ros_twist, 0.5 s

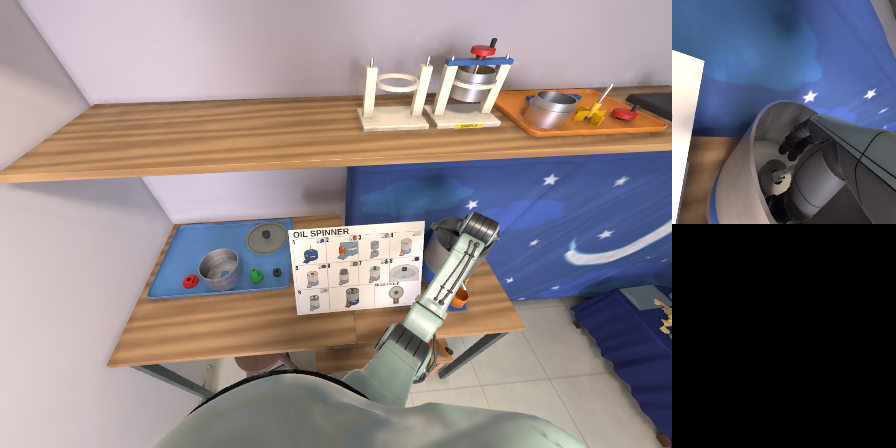R 340 -644 940, -1 1 -100, 42 -91 -2, 67, tips 19 13 149, 31 99 150, 8 99 150, -14 48 79. Base. Head -30 47. Camera 99 -41 1628, 59 -34 -73, -50 -86 0

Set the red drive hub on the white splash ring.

twist: {linear: {x: 0.004, y: 0.021, z: 0.186}, angular: {x: -0.06, y: -0.02, z: 0.00}}
gripper: {position: 0.065}
thumb: {thumb_x: 0.000, thumb_y: 0.000, thumb_z: 0.000}
index: {index_x: 0.000, index_y: 0.000, index_z: 0.000}
middle: {middle_x: 0.000, middle_y: 0.000, middle_z: 0.000}
ring: {ring_x: 0.000, ring_y: 0.000, ring_z: 0.002}
cmd_vel: {linear: {x: 0.000, y: 0.000}, angular: {z: 0.000}}
head: {pan: 0.00, tilt: 0.00}
